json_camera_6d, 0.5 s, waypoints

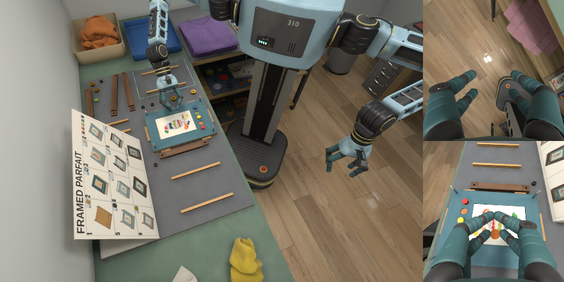R -154 -141 981, 27 92 29, -92 34 -22, 0, tips 19 -5 130, 19 8 131, -19 18 131, -19 -12 131. L 429 87 782, -5 69 72, -97 -22 15, 56, tips 19 36 131, 19 -36 131, -19 -36 131, -19 36 131. Base. Camera 1636, -1 -54 -84
{"right": {"position": [-0.154, -0.141, 0.981], "rotation": [0.303, 0.210, -0.930, -0.915, 0.337, -0.222], "gripper": 0.000, "thumb": [0.019, -0.005, 0.130], "index": [0.019, 0.008, 0.131], "middle": [-0.019, 0.018, 0.131], "ring": [-0.019, -0.012, 0.131]}, "left": {"position": [0.429, 0.087, 0.782], "rotation": [-0.257, 0.688, -0.678, -0.965, -0.218, 0.145], "gripper": 0.056, "thumb": [0.019, 0.036, 0.131], "index": [0.019, -0.036, 0.131], "middle": [-0.019, -0.036, 0.131], "ring": [-0.019, 0.036, 0.131]}, "base": [0.000, 0.000, 0.000]}

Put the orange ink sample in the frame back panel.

{"right": {"position": [-0.049, -0.105, 1.003], "rotation": [0.562, 0.047, -0.826, -0.653, 0.638, -0.408], "gripper": 0.000, "thumb": [0.019, -0.003, 0.130], "index": [0.019, 0.004, 0.129], "middle": [-0.019, 0.013, 0.130], "ring": [-0.019, -0.008, 0.129]}, "left": {"position": [0.429, 0.087, 0.782], "rotation": [-0.257, 0.688, -0.678, -0.965, -0.218, 0.144], "gripper": 0.056, "thumb": [0.019, 0.037, 0.131], "index": [0.019, -0.036, 0.130], "middle": [-0.019, -0.036, 0.130], "ring": [-0.019, 0.036, 0.130]}, "base": [0.000, 0.000, 0.000]}
